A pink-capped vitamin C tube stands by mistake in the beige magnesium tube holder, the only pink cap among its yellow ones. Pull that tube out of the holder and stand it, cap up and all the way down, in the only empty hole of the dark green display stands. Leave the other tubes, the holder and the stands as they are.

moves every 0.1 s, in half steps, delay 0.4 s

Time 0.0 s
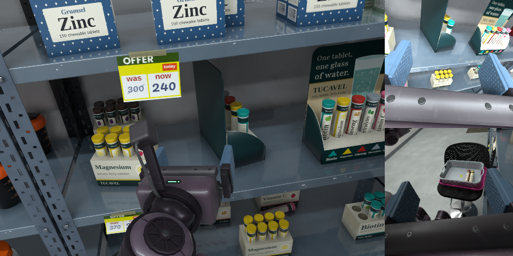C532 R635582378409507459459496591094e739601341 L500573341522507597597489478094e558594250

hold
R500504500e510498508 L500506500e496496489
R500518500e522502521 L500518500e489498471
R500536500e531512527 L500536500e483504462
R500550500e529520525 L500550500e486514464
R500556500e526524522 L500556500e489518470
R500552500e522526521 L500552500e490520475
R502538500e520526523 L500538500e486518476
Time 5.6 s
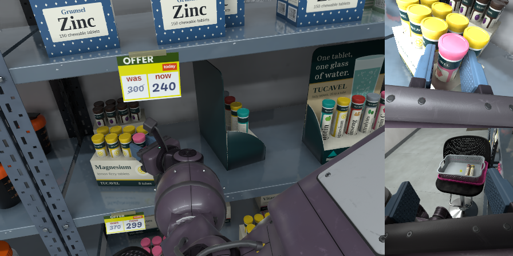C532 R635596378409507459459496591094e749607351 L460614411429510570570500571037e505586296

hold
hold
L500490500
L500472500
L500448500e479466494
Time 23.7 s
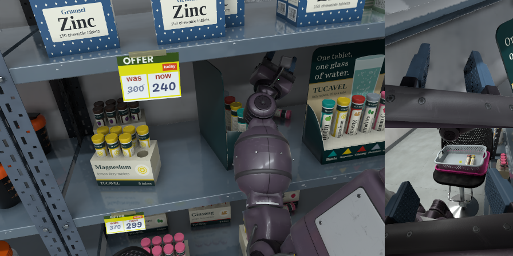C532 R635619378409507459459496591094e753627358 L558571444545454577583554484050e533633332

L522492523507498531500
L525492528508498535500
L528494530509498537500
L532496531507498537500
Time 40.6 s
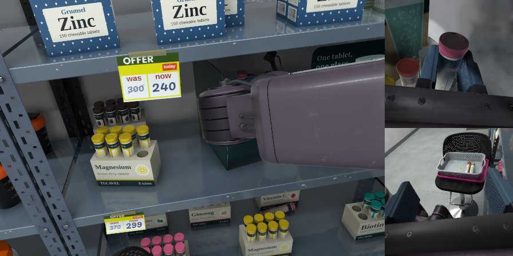C532 R635602378409507459459496591094e754608357 L530594460420506560560497580028e516568366

L479498498496464501500
L481500495498464502500
L485504495499466504500
L485506495501470506500
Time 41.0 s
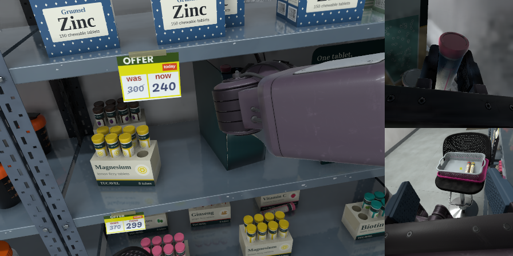C532 R635602378409507459459496591094e753608357 L521593468410509542542498591028e525568374

L489508494501476506500
L493506495501484504500
L497502496500492502500
R500500500
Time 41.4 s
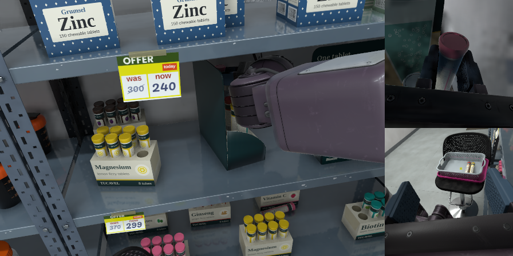C532 R635602378409507459459496591094e753608357 L517594467402508518518501598028e533569380

hold
hold
L502510510490500500500
L503518518482498501500
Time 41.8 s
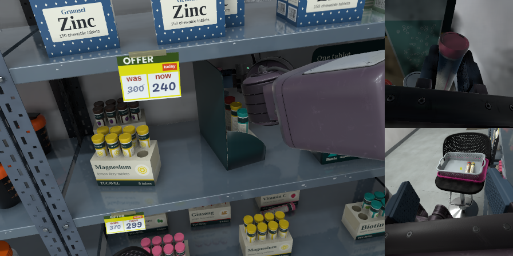C532 R635602378409507459459496591094e754608357 L515595466400505508508500600028e537570382

L505526517482498501500
L504528511486500502500
L501524504
L500516502
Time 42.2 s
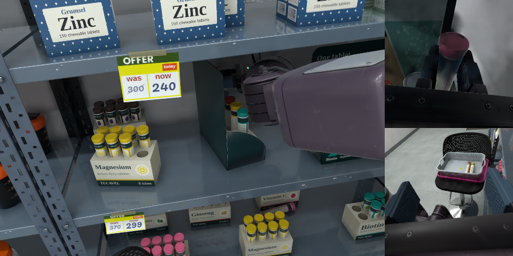C532 R635602378409507459459496591094e753608357 L515596467400506508508505600028e540570383

L502508502
L501504504
L499502506
L501502508
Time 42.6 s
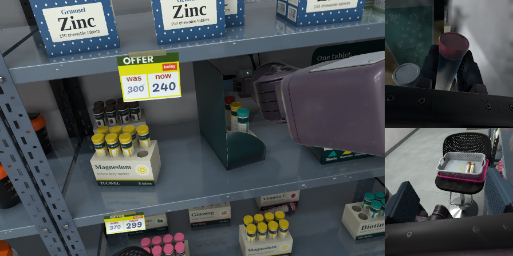C532 R635602378409507459459496591094e753608357 L516601469400505507507513599028e545572385

L503502506
L501504504
L498508500
L500512498
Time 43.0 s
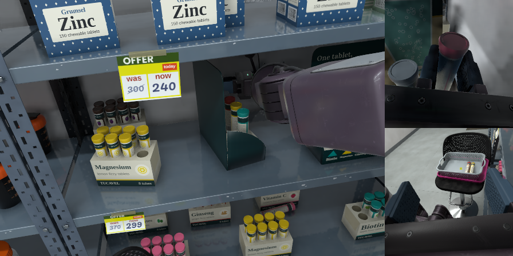C532 R635602378409507459459496591094e753608357 L516602470400505507507513599028e547572386

L499518492506500499500
L498524488510500498500
L498528486510500498500
L500526488510500500500
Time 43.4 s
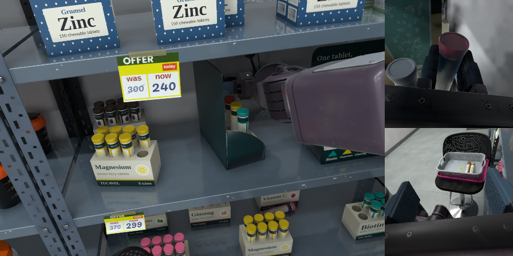C532 R635602378409507459459496591094e753608357 L516603470400505507507513599028e548573386

L501516494
hold
hold
L500500498500500500510
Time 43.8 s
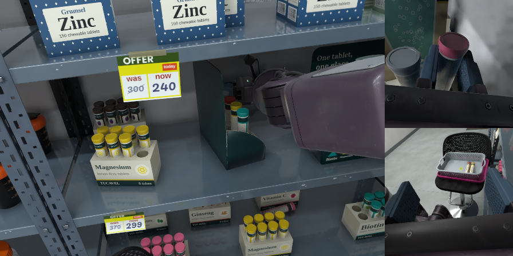C532 R635602378409507459459496591094e753608357 L516608468400506507508508599028e547576384

L500500498500500500509
hold
L500500500
L502500500
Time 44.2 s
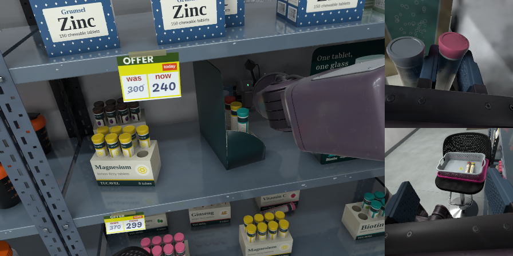C532 R635602378409507459459496591094e753608357 L516610467400505507508505600028e547576384

L510500500
L518500499500502500503
L527500501500506500500
L527500501500508500500
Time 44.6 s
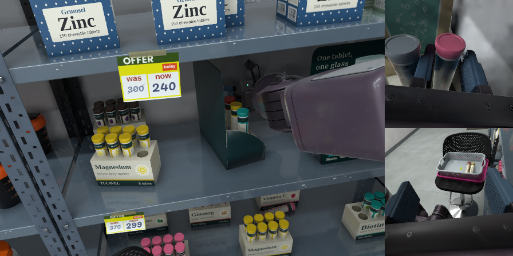C532 R635602378409507459459496591094e753608357 L516610467400505507508505600037e547576384

L521500502500508500500
L514498502500508500500
L509498503
hold
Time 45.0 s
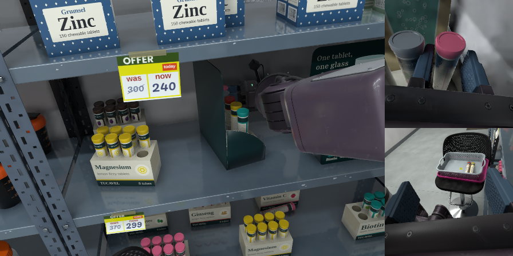C532 R635602378409507459459496591094e753608357 L521610467401505511511505599040e547577383

hold
hold
hold
hold
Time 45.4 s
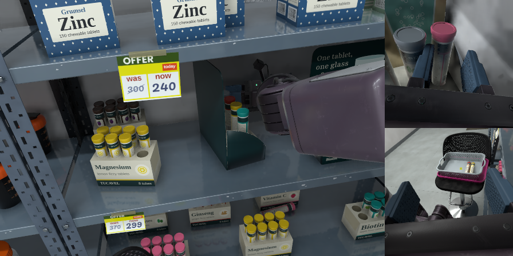C532 R635602378409507459459496591094e753608357 L523609468401505514514505599040e545577383

hold
L500498500500502498500
L503480506499502492500
L504458510500504486500
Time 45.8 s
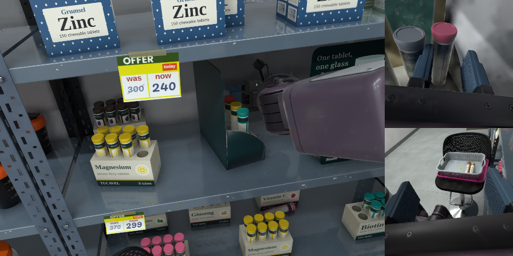C532 R635602378409507459459496591094e753608357 L523609468401505514514505599040e545577383

L502432512500510478500
L495426507499518474510
L488436500500526480500
L488462490504534489540e419474455
L498488476506536499540
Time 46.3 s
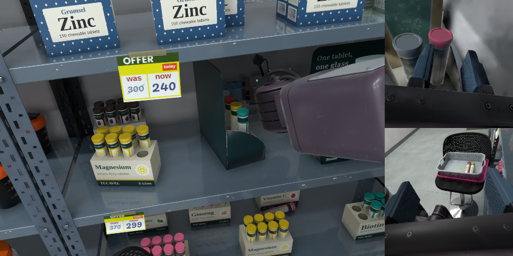C532 R635602378409507459459496591094e753608357 L523604469402512517517504598040e540573382

L513502461507538505540
L537510447506538509534
L554506440506536511500
L568504437506534513500
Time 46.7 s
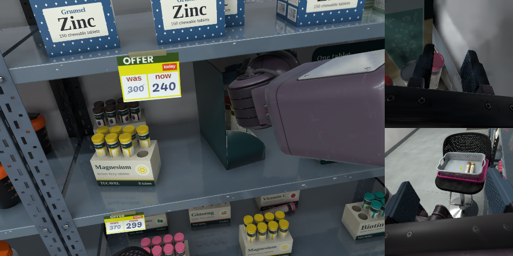C532 R635602378409507459459496591094e754608357 L522593468410523536537500593053e524567374

L571502441506530511500
L558502451506522509500
L539500469503514506500
L520500484
